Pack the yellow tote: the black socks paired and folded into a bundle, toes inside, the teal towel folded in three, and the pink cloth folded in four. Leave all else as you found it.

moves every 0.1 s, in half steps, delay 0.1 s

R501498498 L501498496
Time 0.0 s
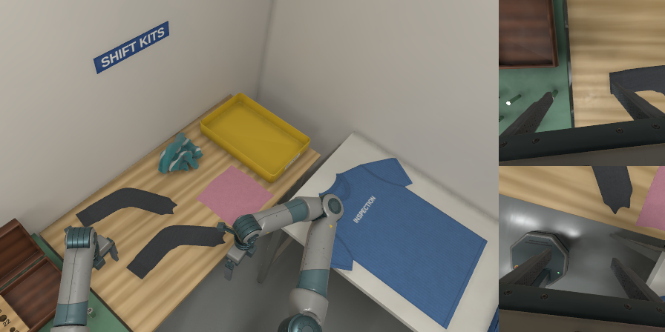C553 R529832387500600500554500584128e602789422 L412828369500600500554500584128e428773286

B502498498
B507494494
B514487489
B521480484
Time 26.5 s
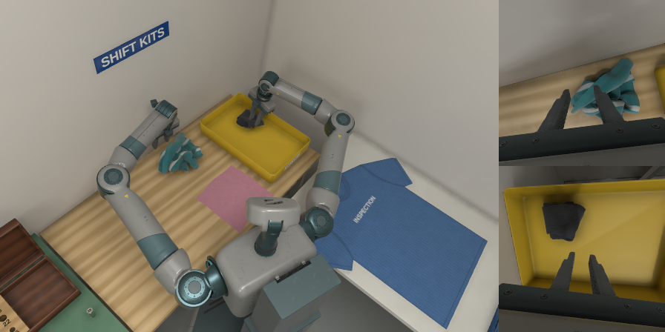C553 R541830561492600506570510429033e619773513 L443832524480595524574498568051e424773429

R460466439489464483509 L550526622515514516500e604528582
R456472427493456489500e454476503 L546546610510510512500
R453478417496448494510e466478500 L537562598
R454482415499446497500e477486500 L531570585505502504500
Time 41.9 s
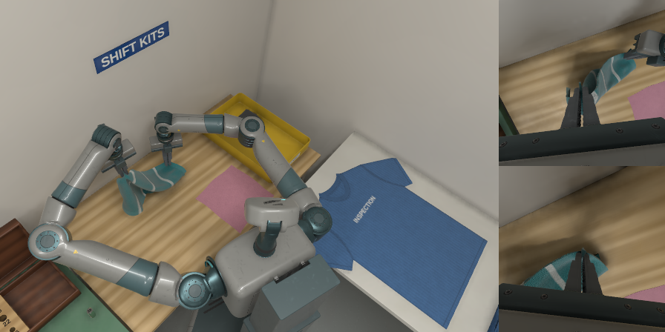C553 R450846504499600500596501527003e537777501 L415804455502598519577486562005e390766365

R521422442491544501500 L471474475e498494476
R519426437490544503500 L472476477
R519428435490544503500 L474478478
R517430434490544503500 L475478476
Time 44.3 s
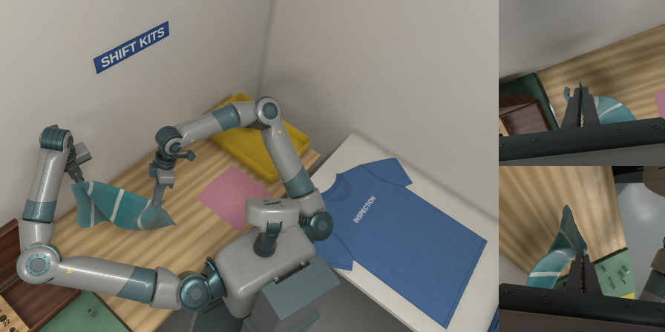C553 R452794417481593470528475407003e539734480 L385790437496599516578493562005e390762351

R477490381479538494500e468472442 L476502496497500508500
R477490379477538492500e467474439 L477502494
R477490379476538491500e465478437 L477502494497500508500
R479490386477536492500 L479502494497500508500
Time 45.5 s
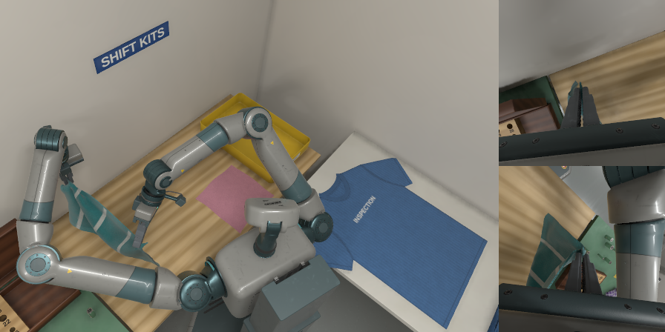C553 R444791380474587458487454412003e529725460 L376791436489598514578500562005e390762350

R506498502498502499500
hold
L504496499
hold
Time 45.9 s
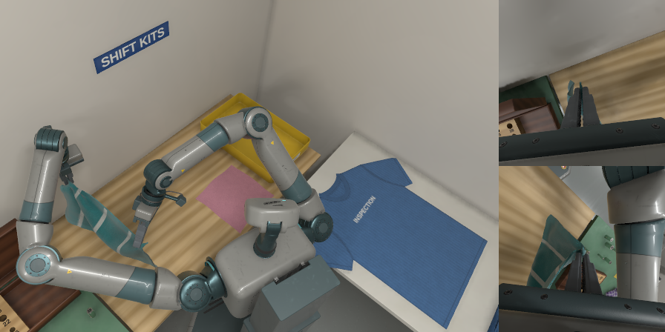C553 R444791380474587457487453413003e530725460 L377791435489598514578500562005e390762350

hold
hold
hold
hold
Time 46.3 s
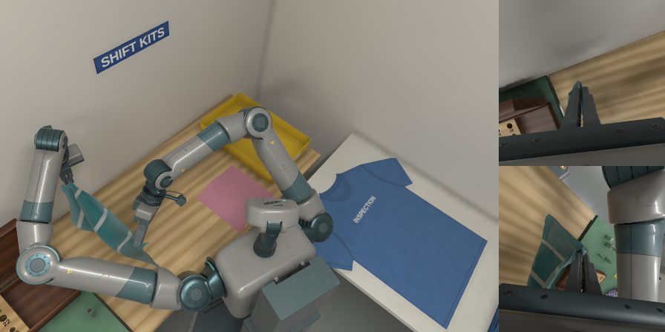C553 R444791380474587457486453413003e530725460 L377791435489598514578500562005e390762350

hold
hold
hold
hold
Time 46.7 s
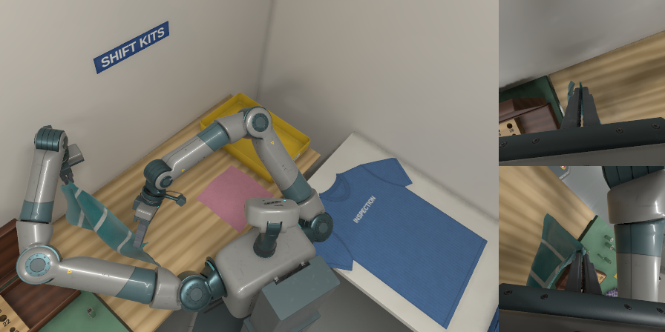C553 R444791380474587457486453413003e530725460 L377791435489598514578500562005e390762350

hold
hold
hold
hold
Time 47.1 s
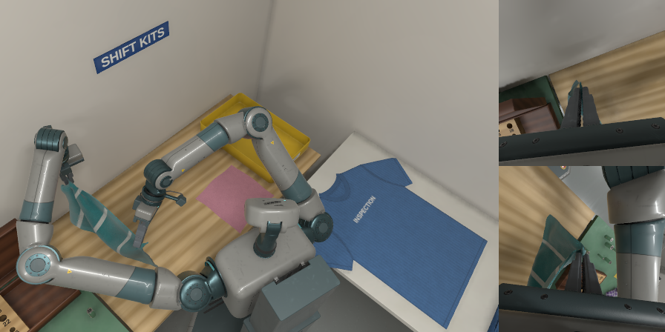C553 R444791380474587457487453413003e530725460 L377791435489598514578500562005e390762350

hold
hold
hold
hold
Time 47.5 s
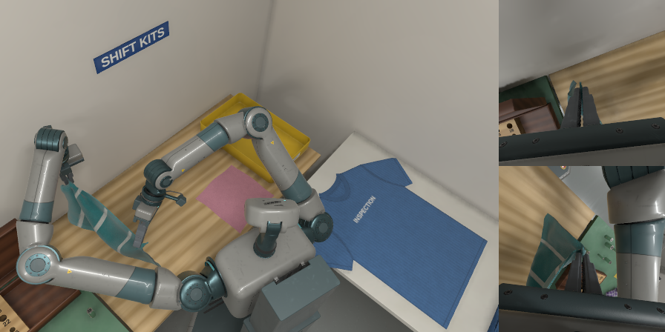C553 R444791380474587457487453413003e530725460 L377791435489598514578500562005e390762350

hold
hold
hold
hold
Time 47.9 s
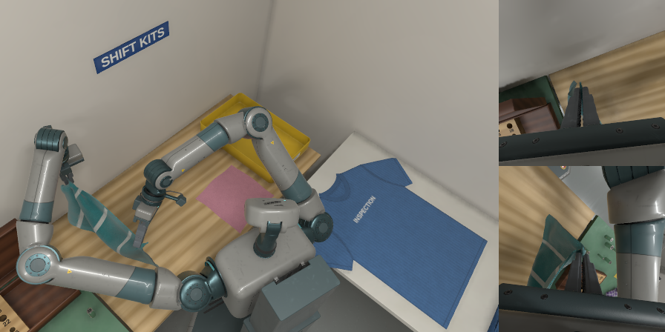C553 R444791380474587457487453413003e530725460 L377791435489598514578500562005e390762350

hold
hold
hold
hold
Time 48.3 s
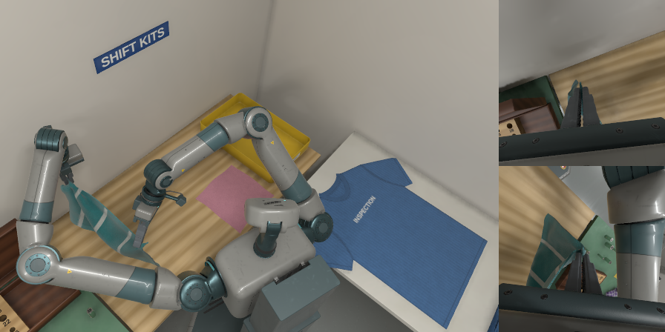C553 R444791380474587457487453413003e530725460 L377791435489598514578500562005e390762350

hold
hold
hold
hold
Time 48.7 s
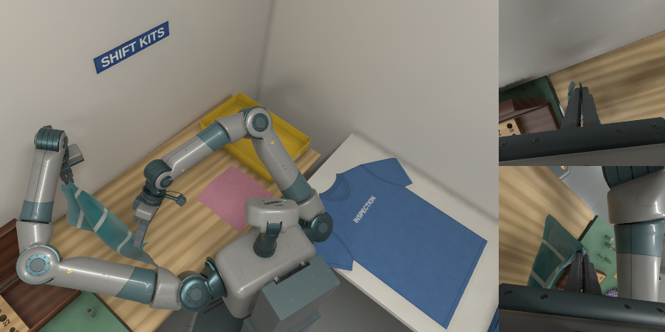C553 R444791380474587457487453413003e530725460 L377791435489598514578500562005e390762350

hold
hold
hold
hold
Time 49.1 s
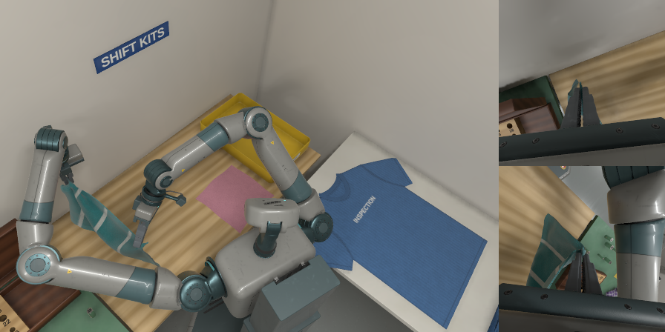C553 R444791380474587457487453413003e530725460 L377791435489598514578500562005e390762350

hold
hold
hold
hold
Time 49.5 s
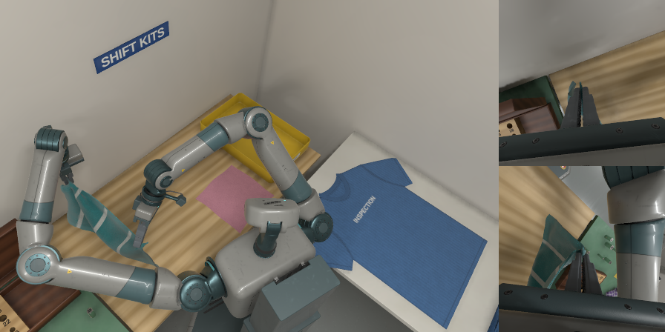C553 R444791380474587457487453413003e530725460 L377791435489598514578500562005e390762350

hold
hold
hold
hold
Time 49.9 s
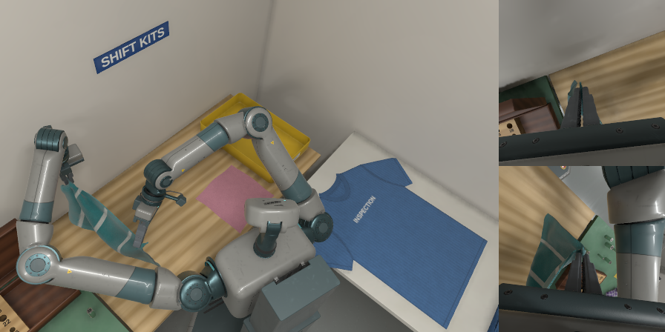C553 R444791380474587457487453413003e530725460 L377791435489598514578500562005e390762350

hold
hold
hold
hold
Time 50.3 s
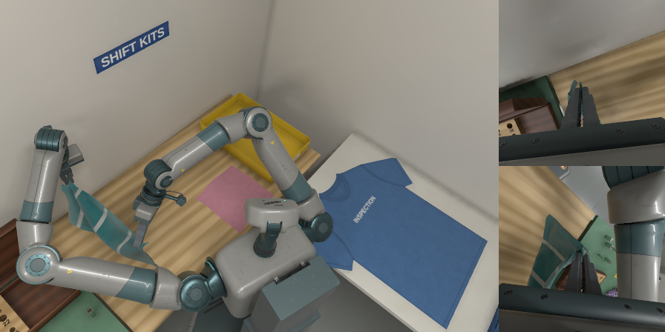C553 R444791380474587457487453413003e530725460 L377791435489598514578500562005e390762350

hold
hold
hold
hold
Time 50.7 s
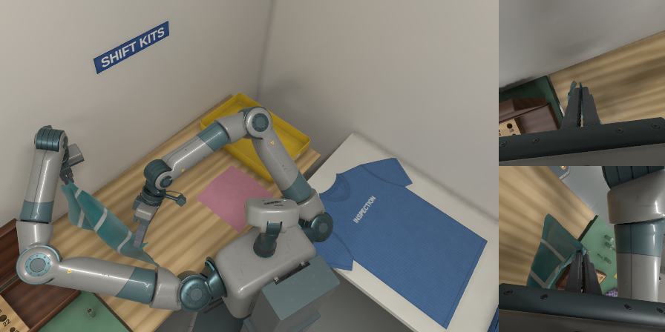C553 R444791380474587457487453413003e530725460 L377791435489598514578500562005e390762350

hold
hold
hold
hold
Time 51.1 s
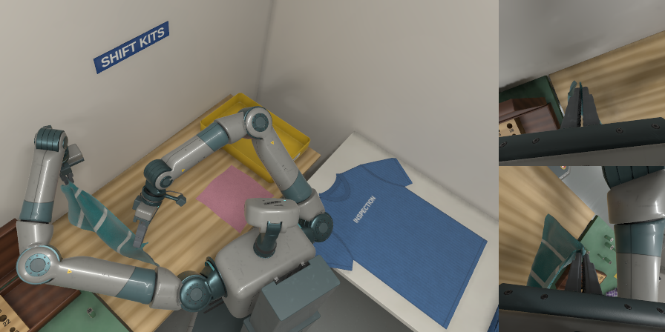C553 R444791380474587457487453413003e530725460 L377791435489598514578500562005e390762350

hold
hold
R524520521506498500500 L523520525501500503500
R545544546511494498500 L542542549503502503500
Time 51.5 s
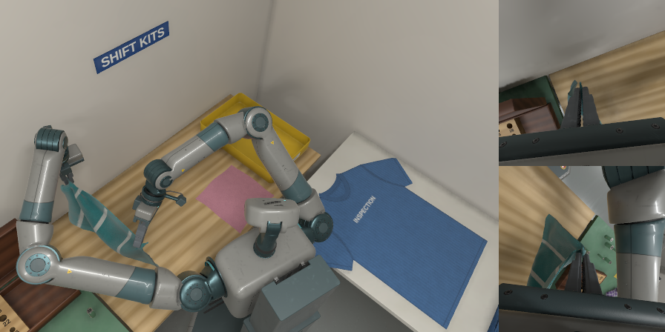C553 R445792381475587458487454412003e530725461 L377792436489598514578500562005e390762351

R559558566517492495500 L557558567505504504500
R564562572515492493500 L561560573505504504500
R562564569517494493500 L558564570505504504500e498516540
R562568565517494493500 L557566567505504504500e500516542
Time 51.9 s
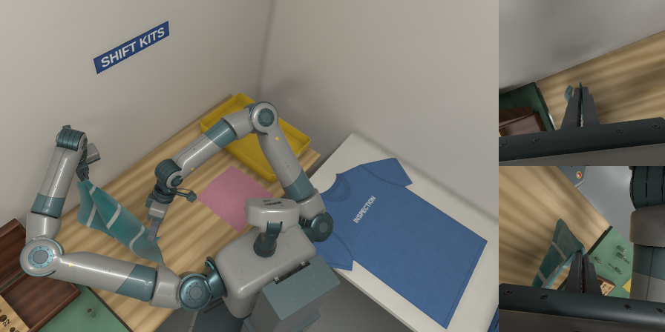C553 R454802392478591464490461408003e535725466 L386802448487598516579500561005e389765356

R560568564517492493500 L557566565507504505500e501516545
R558568563515492493500 L557568565e501520549
R556572563515494493500 L555570565505504504500e503522552
R556572563513494494500 L554572564505504504500e504524554
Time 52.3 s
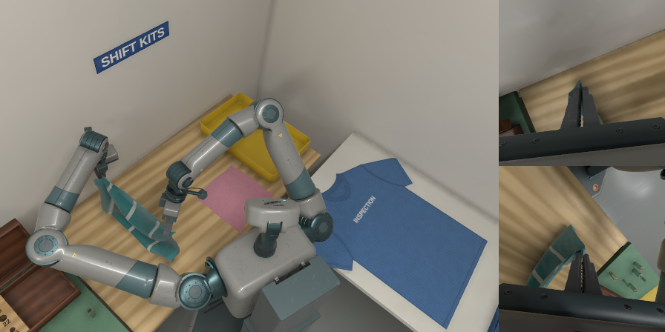C553 R464815404483595472493471405003e540726472 L396815460485597520580500560005e389767364

R557574561513494494500 L552572561e505524553
R555574560513494494500 L552572561506502502500
R555576560515494495500 L552574561506502502500
R555576560515494495500 L552574561505504504500
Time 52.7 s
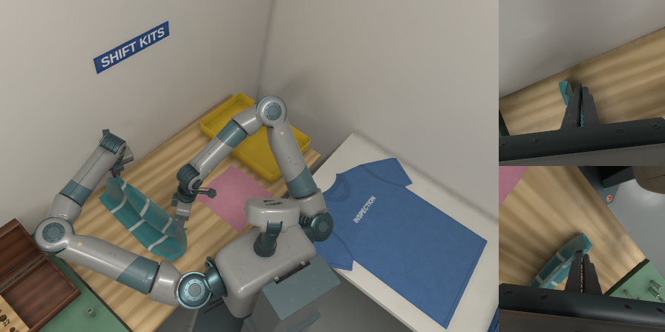C553 R475830416488597480496479402003e544729478 L406830473484596523581500559005e391773377

R555576560513494494500 L552574561505504504500
R555574560513492492500 L552574561505504504500
R555576560513492492500 L552574561
R553574559513494494500 L552574561505504504500e523536568
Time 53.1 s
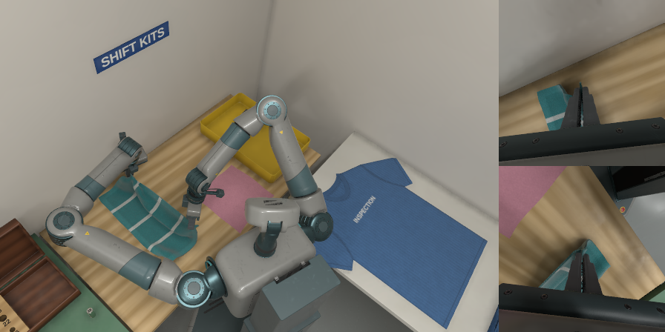C553 R484844427493599487500487401003e545731481 L415844484482595525582500557005e393779389

R554574558513494494500e495514509 L551574559505504504500e525534566
R551572554513492492500 L550570556507504505500e525532560
R541562545516492491500 L539562546507502505500
R532550530516492491500 L526548533509502505500
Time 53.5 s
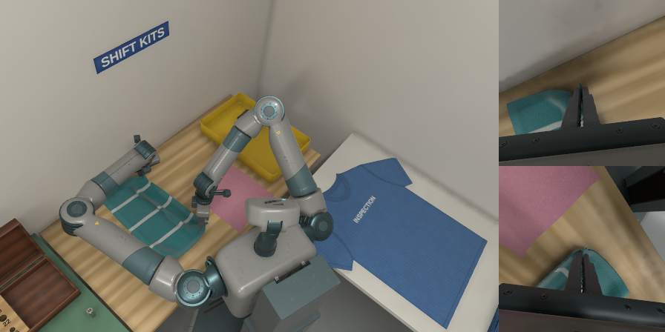C553 R492856436497600493503493400003e544733483 L423856493481594528583500556005e397783397

R518530515513494494500 L515530516
R509512505
hold
hold
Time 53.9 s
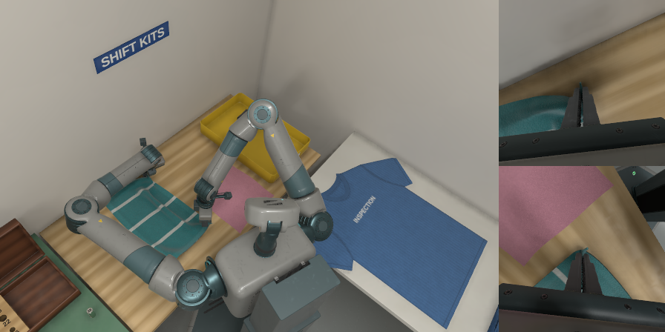C553 R495861439500600500506500400003e540734480 L425861496479593531583500555005e399787402

hold
hold
R503498499502498501500
L500500500
L499500502
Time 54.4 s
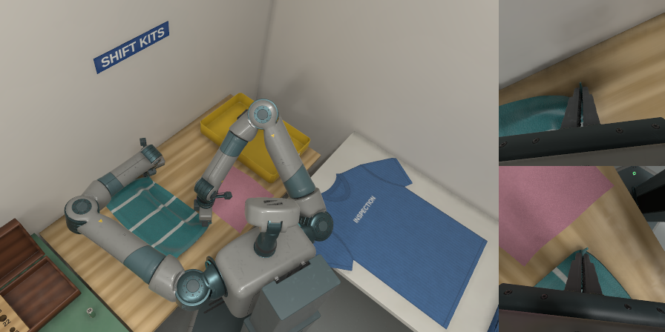C553 R495861439500600500506500400003e540734480 L425861496479593531583500555005e398787402

hold
hold
hold
R504498499500500500517 L502498501500500500517
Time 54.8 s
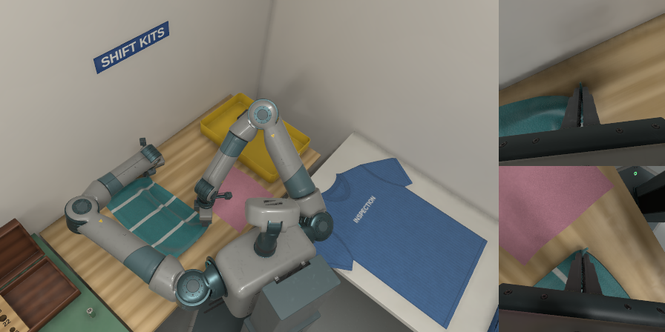C553 R495861439500600500507500400003e540734480 L425861497479593531583500555005e399787402

R504496499500500500537 L501496503500500500539
R506494500 L501494504
R506486500 L501484503
R504454501 L502452501500502500500
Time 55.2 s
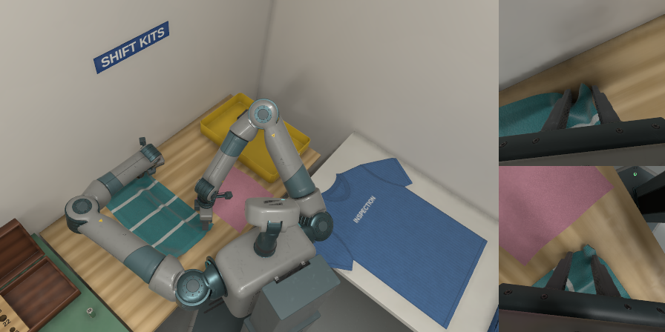C553 R495861440500600500507500400040e540734480 L424861497480593531583500555044e399787402

R499420502500496500500 L503418491497506501500
R492420512500486500500 L495414454489518500500
R483442524500476500500 L487434411478534501500e477456441
R474470531500468500500 L478460377473546499500
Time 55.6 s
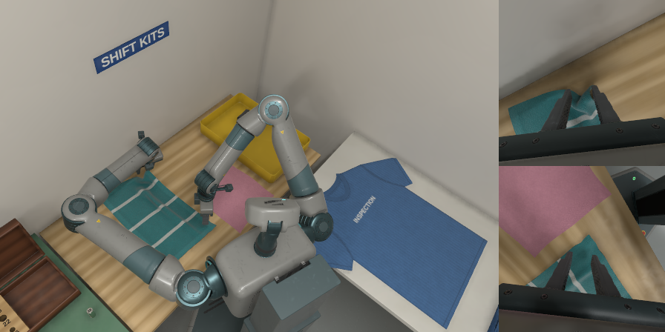C553 R495849441500600500512500401040e547729481 L424849493481594529587502549044e398781399

R470482536500466500500 L475474363471550498500
R470488536500464500500 L474480359470552496500
R472488537500464500500e501528526 L477480358470554496500
R472490537500464500500 L479480357471556492500
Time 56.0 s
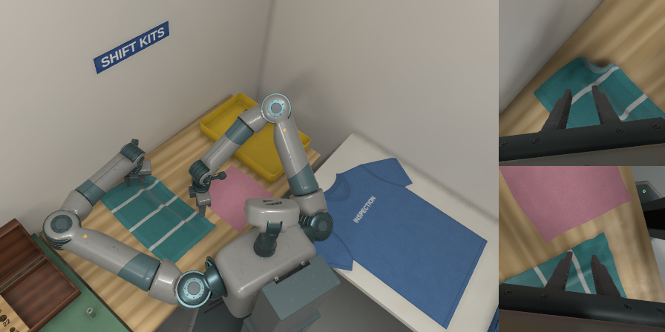C553 R489846447500600500533500406040e550734487 L419844469490598517598507520044e391777383

R470490536499464502505 L484482356474556491504
R466496535499462504500 L505492362480560491500
R463504533498462506507 L534506370486566491506e484518414
R462514529495464507500 L568520386494568492500e488518426
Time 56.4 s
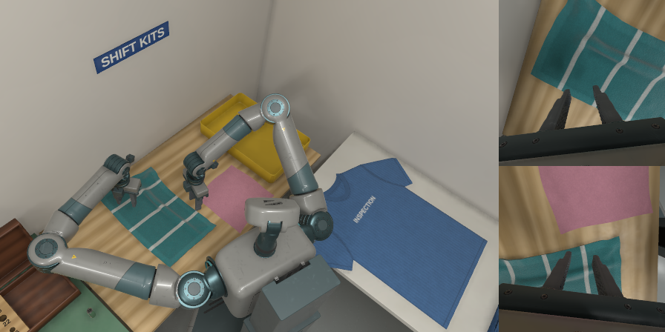C553 R483845454499600499554499416052e550739491 L418842444499600505599502483054e387778364

R461520524495466509508 L594532404503566492506e493520442
R463522521492468510500 L608538418506564494500
R465522519492470510500 L607538426508560494500
R476516513495480507500 L576526449506542496500
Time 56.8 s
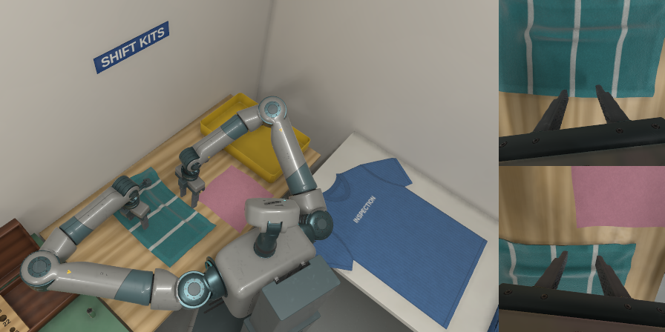C553 R475848458495600494571499429060e550748497 L433847427504600507584500445060e385782352

L539514474503522497500
L513504492
hold
hold
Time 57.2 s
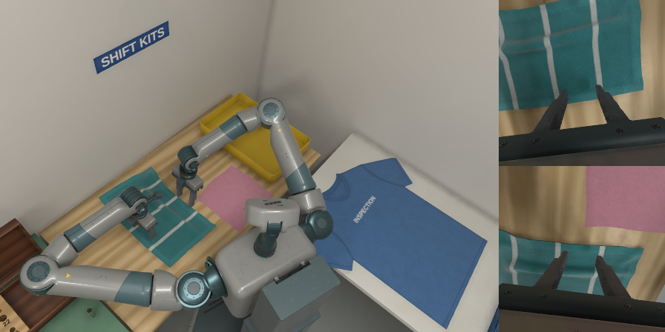C553 R473850459494600492575500434060e549752499 L440850422507599508575500434060e385784349

hold
hold
hold
L504498501
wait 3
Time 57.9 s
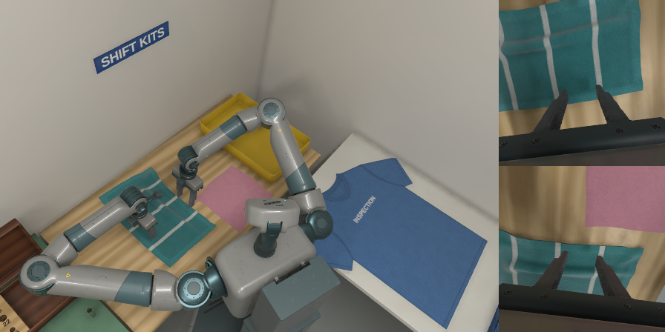C553 R473850459494600492575500434060e549752499 L440850423507599508575500434060e385784350

hold
R502530484499508502500 L499530491502508501500
R499560472499514502500 L497560486502514501500
R501576473500512500500e462528495 L497576484500514500500
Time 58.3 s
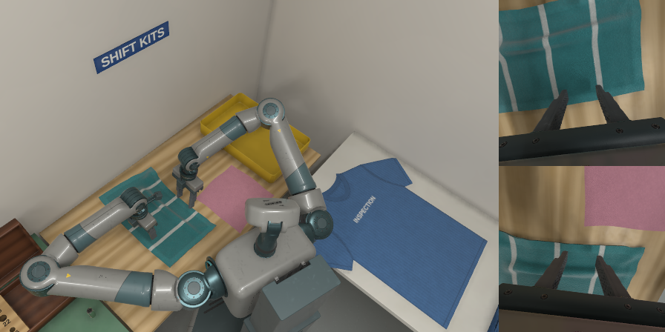C553 R473853458493599492573500432060e549753499 L440853422507599508573500432060e384785350

R501564485e469526497 L499564491
R504540495 L503538497
R504516499500500500460 L504516499499498502460
R504504501500498500490 L504506499500496500490
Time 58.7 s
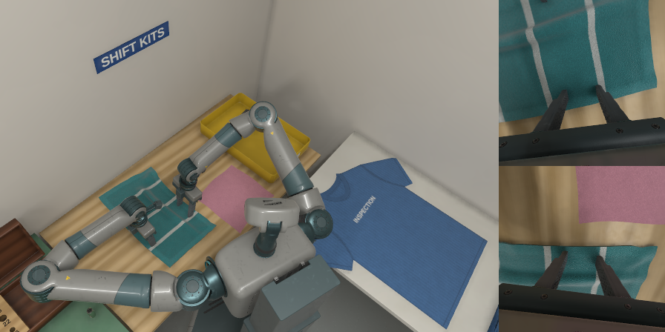C553 R473863455493599493571500429060e543757498 L440863421508599508570500429060e384791348

R502504501500496500490 L502506501500496500490
R502504501500496500490 L500506500500496500490
R502504501500496500490 L501506498500496500490
R502504501500496500490 L503506499500496500492
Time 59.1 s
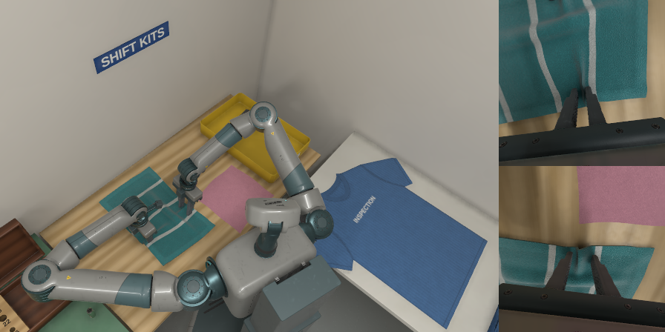C553 R473863455493600493572500430036e543757498 L440863421507599508572500430016e384791348

R502504501500496500490 L503506499500496500490
R502504501500496500490 L503506499500496500490
R502504501499496502490 L500506500500496500494
R503504499499498502490 L503506499500496500490
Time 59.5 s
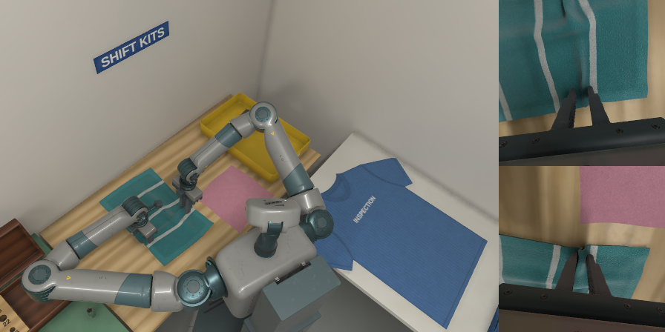C553 R473863455493600493573500432017e543757498 L440863421507599508573500432024e384791348

R504504499500498500492 L503506499500496500490
R504504499500498500493 L502506501500498500495
R502504501500498500495 L503506499499498497495
hold
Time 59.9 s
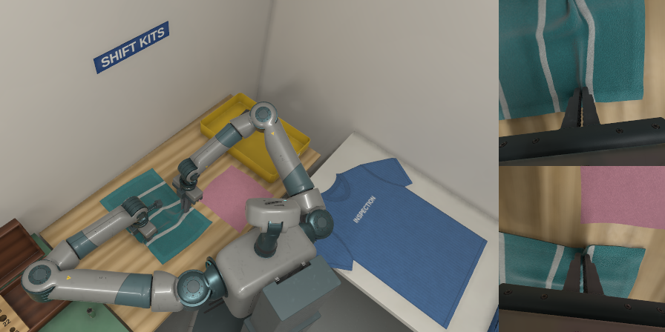C553 R473863455493599493574501433005e543757498 L440863421507599508574500433005e384791348

L502506501500500500500
hold
L502506501500500500490
hold
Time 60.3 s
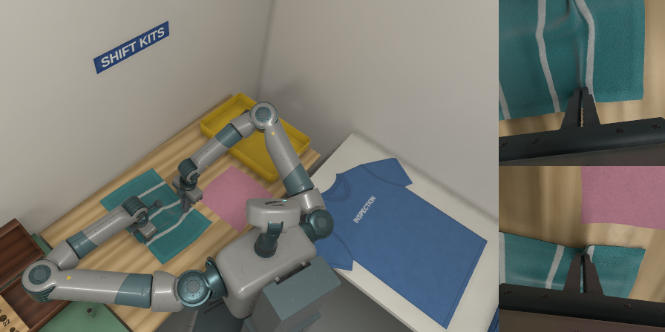C553 R473863455493599493575501433005e543758498 L440863421507599508574500433005e384791348

hold
hold
R498464506 L495464502
R493422513 L489422507
R492386516 L488388510e506446496
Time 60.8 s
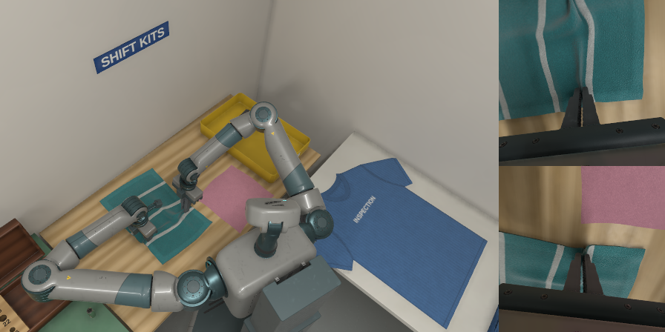C553 R473862456493599493575501433005e544757498 L439862421507599508574500433004e384791348

R495376515e530446487 L490376511e508440503
R496376516501500503500e531444484 L493376514501500503500e508440507
R495378520503500503500 L494378517502500505500e507446511
R500380523506500506500 L497382520506500506500e511444517
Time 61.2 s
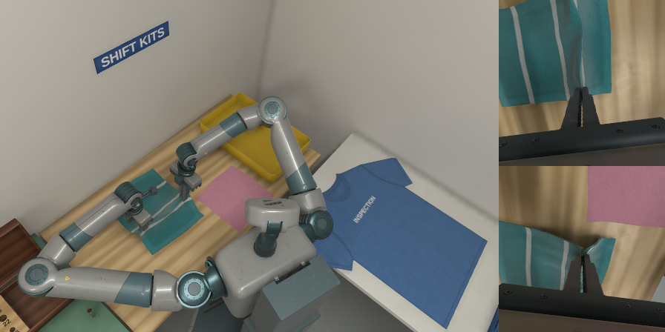C553 R471838459492599493575502433005e552745496 L437838423507599509574501433004e386778348

R504380525508502507500 L501382522507498509500e514440520
R508382526511502510500 L506380525510498512500
R510382527512502513500 L510380527512498513500
R511382529512500513500 L510380527512500513500
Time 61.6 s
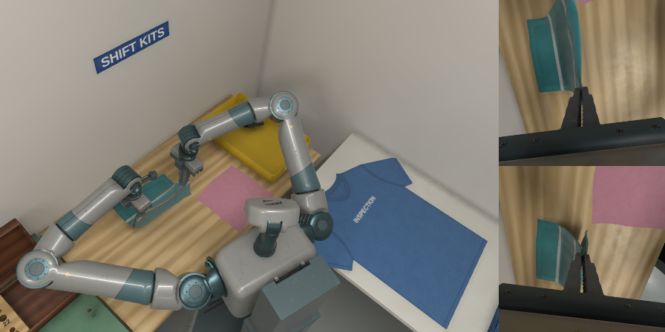C553 R471820463488599497574507433005e558737493 L436820427502599513575507434004e387770350

R510382531512500513500 L507382528512500513500
R510382531512500513500e546454478 L509382529512498513500e527434527
R511380529512502513500 L509382529512498513500e530432523
R513380530514502514500 L510382527512498515500e532432524
